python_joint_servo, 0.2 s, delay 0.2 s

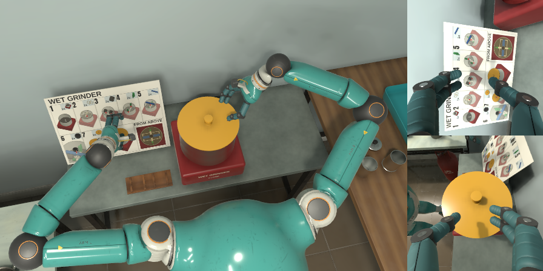R joints 139 76 -83 104 -44 67 -124, 472 -59 342, -2 59 -80, 100 3 0, 52, tips 0 -35 145, 12 34 147, -12 35 147. L joints 111 119 -72 136 -100 45 -128, 508 311 270, 73 -20 -65, -67 0 -75, 48, tips 0 33 145, 12 -32 146, -12 -32 147. Torso joints 356. Base. Camera -155 161 1402, 45 -10 -89, -19 -98 1
right.servo_j([2.421, 1.325, -1.441, 1.820, -0.776, 1.178, -2.172])
right.gripper.move(0.052)
right.move_thumb(0.000, -0.035, 0.145)
right.move_index(0.012, 0.034, 0.147)
right.move_middle(-0.012, 0.035, 0.147)
left.servo_j([1.943, 2.078, -1.262, 2.378, -1.753, 0.783, -2.234])
left.gripper.move(0.048)
left.move_thumb(0.000, 0.033, 0.145)
left.move_index(0.012, -0.032, 0.146)
left.move_middle(-0.012, -0.032, 0.147)
torso.move(0.356)
base.move(0.000, 0.000, 0.000)

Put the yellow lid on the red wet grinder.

right.servo_j([2.456, 1.460, -1.416, 1.709, -0.692, 1.394, -2.304])
right.move_thumb(0.000, -0.035, 0.146)
left.servo_j([1.942, 2.076, -1.263, 2.378, -1.755, 0.784, -2.232])
